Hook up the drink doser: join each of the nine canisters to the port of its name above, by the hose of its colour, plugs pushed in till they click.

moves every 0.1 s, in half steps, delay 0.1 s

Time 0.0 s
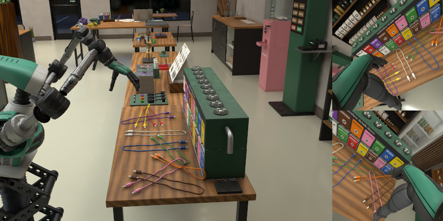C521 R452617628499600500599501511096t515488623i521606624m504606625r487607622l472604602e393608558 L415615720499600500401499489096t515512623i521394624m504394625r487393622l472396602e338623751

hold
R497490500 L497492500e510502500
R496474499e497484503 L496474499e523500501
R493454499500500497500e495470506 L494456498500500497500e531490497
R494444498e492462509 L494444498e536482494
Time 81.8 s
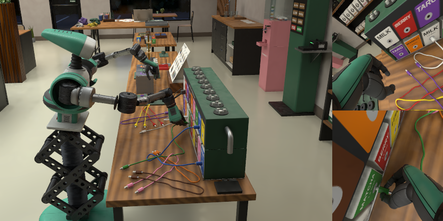C521 R526705731546574549505553415005t518532624i516558625m506545562r490543555l478542550e450647665 L477655806500600500403499478013t515473624i515433626m506457574r490459566l478460559e384631846

Rt503516495i502485494
R502500501500502500500t504522492i504478491l500499501
R502500501500504503500t504525490i505474488
R503500503t505528488i506471486
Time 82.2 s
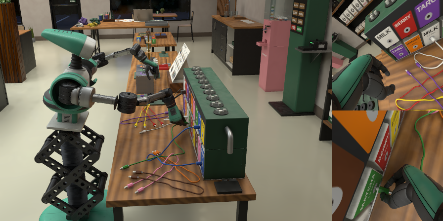C521 R526705731546574549504553415004t518533624i516558625m506545562r489543556l478542551e450647665 L477655806500600500403499478013t515473624i515433626m506457574r490459566l478460559e384631846

R507502504t505531486i506468483
R510502503500504500500l501500500
R513502503500508503500
R513500503501510506500
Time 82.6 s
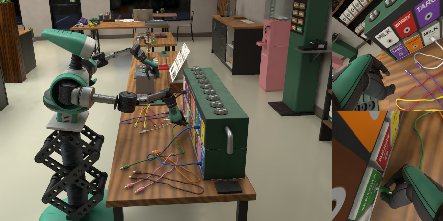C521 R527705731546575548502553415004t517533623i516558625m506545562r489543556l478542551e450647668 L476654806500600500403500478013t515473624i515433626m506457574r490459566l478460559e384631846

R512496502499510507500
R513494500499508504500
R513496500
R511500499500502500500
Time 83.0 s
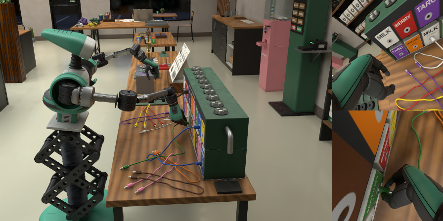C521 R528705731546577545495553415004t516534623i516558625m506545562r489543556l478542551e450646672 L476654806500600500403500478013t515473624i515433626m506457574r490459566l478460559e384631846

R510500500500502500500
hold
hold
Rt509530486
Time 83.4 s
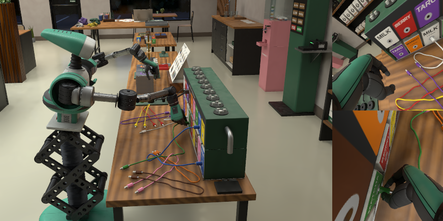C521 R528705731546577544494552415003t515534623i516559625m506545562r489543556l478542551e450646673 L476654806500600500403500478013t515473624i515433626m506457574r490459566l478460559e384631846

R508500499t507523491i505475489
R504500498500500500500t502508498i501491497
R501500498t500499500i500501500
R500500500501504496500t500499500i500501500
R499500502501506493500t500498500i500501500
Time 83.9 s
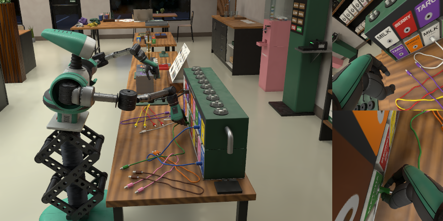C521 R528705731547577544494553415007t515532624i515561626m506545562r489543556l478542551e450646672 L477655806500600500403499478013t515473624i515433626m506457574r490459566l478460559e384631846

R493502502500506490500t500498500i500501500
R487502503499506489500t501497500i500502500
R473504501t500499500i499502499
R464504499
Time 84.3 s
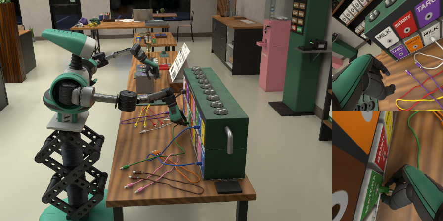C521 R526705732553574542494553415010t516529624i515563626m506545562r489543556l478542551e450647669 L477655806500600500403499478013t515473624i515433626m506457574r490459566l478460559e384631846

R473502498
R488500498i500501500m500500502r500499502l500499501
R498500499m500497504r500498506l501497503
Rt500501501i500499501m500498512r501498510l501498509
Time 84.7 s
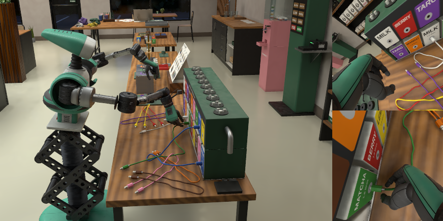C521 R522706731553574542494553415010t515530624i515564625m506545564r490542558l478540552e450647666 L477655806500600500403499478013t515473624i515433626m506457574r490459566l478460559e384631846

Rt500503501i501496500
hold
Rt500504500i501494500r500500502
Rt500505500i500495500
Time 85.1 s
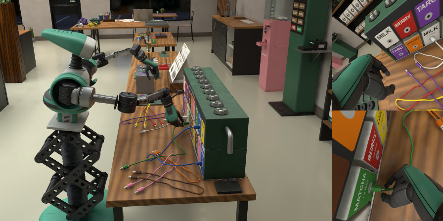C521 R522706731553574542494553415003t515533624i516560626m506543574r490540566l479539560e450647666 L477655806500600500403499478013t515473624i515433626m506457574r490459566l478460559e384631846

Ri500495500
Rt499504500i500494500
Rt500505500i500499500
Rt500505500
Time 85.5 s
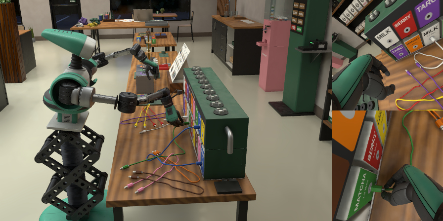C521 R522706731553574542494553415000t515537625i516557626m506543574r490540566l479539560e450647666 L477655806500600500403499478013t515473624i515433626m506457574r490459566l478460559e384631846

Rt500502500i501495499
Rt501508497i502487497m500500498r500500498l500500498
Rt501512495i503482494m500500497r500500497
Rt501513495m500500497l501500497
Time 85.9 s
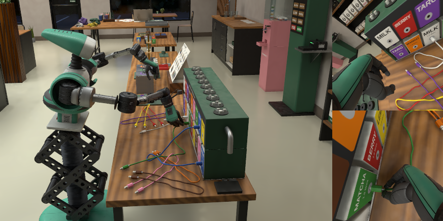C521 R522706731553574542494553415000t515538625i516555626m506543573r490540565l479540559e450647666 L477655806500600500403499478013t515473624i515433626m506457574r490459566l478460559e384631846

Ri503484494m500500497r500500497
Rm500500497r500500497l501501497
R502498501t501513495m500500497
Rt501514495i502483494m500500497r500500497l500500498
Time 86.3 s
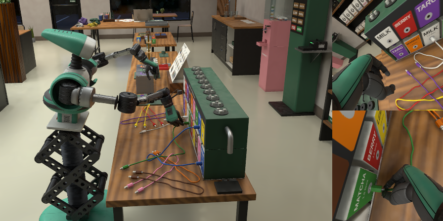C521 R522706731553574542494553415000t515539624i517555626m506543569r490540561l479540555e450647666 L477655806500600500403499478013t515473624i515433626m506457574r490459566l478460559e384631846

R503498500t501515494i502482493m500500497r500500497l500500498
R504498501t502518494i504479492m500500497l500500498
R509496502t502521492i504477490m500500497r500501497l500500498
R510494503t503523491i505475489m500500497l500501498
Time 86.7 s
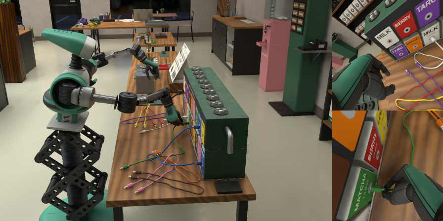C521 R523706731553574542494553415000t515539624i516554626m506543565r491540558l479540553e450647667 L477654806500600500403500478013t515473624i515433626m506457574r490459566l478460559e384631846

R515494504t503525489i505472487m500501498r499501498
R519494505t504525489i506471486r499501499
R523492506t504525489i506471486m500501499l500501499
R526492506m500501499r500502499
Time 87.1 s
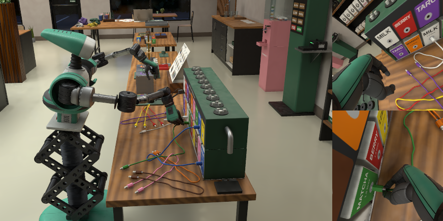C521 R523705732552574542493552415000t513541624i516556627m506544563r490542556l478541552e450647669 L476654806500600500403500478013t515473624i515433626m506457574r490459566l478460559e384631846

R527496505
R527498502
R527500499
R527498496
